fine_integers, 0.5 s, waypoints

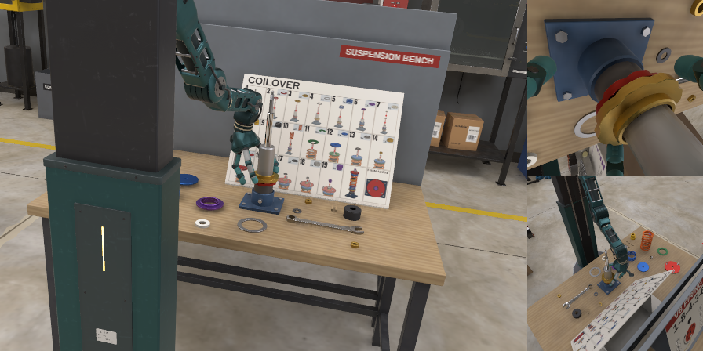R 496 -175 90, -20 -46 -87, -35 -79 50, 113, tips 0 -64 152, 56 32 152, -56 32 153. Base. Camera -967 -430 692, 92 15 -37, 19 -98 9
49556,-17488,8993,25674,-5432,-1433,11259,0,-6425,15229,5608,3238,15247,-5611,3239,15283,0,0,0

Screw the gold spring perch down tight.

46879,-17650,8965,25299,7313,1922,11278,0,-6473,15299,5651,3232,15244,-5586,3236,15277,-3,0,-2
